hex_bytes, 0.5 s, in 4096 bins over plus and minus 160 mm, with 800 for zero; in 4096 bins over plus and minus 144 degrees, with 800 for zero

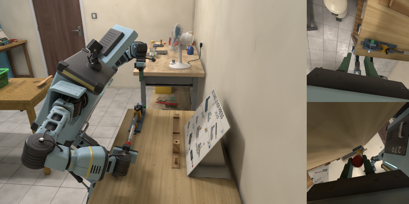R -137 680 907, 0 31 95, -96 -26 8, 29. L -88 522 1464, -2 98 -19, -9 -19 -98, 39. Base. Camera 732, 0 43 90, 100 1 0

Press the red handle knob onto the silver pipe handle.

7977FD92A800800800D25800800800800800800A62800800800
